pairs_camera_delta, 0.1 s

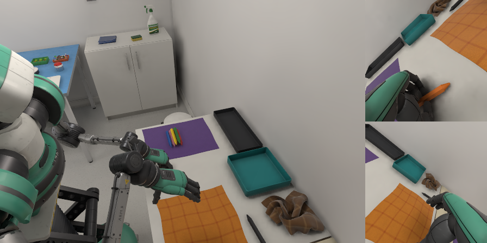R -22 219 686, 5 78 63, 97 -19 15, 96, tips 15 -12 123, 21 106 124, 4 106 125, -13 107 122, -28 104 102. L -91 226 1015, 5 78 63, -99 14 -9, 4, tips 18 -32 106, 19 -59 108, 6 -44 66, -10 -40 59, -21 -40 54. Base. Camera 802, -5 -78 -63

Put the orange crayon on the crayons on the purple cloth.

R: position x=+0 y=+0 z=+0 | L: position x=+0 y=-8 z=-6 rotation rx=+0.0 ry=+0.1 rz=-0.1 grip=-4 thumb thumb_x=+0 thumb_y=-2 thumb_z=-1 index index_x=+1 index_y=+4 index_z=-2 middle middle_x=+0 middle_y=+0 middle_z=-2 ring ring_x=+0 ring_y=+0 ring_z=-1 little little_x=+0 little_y=-1 little_z=-1
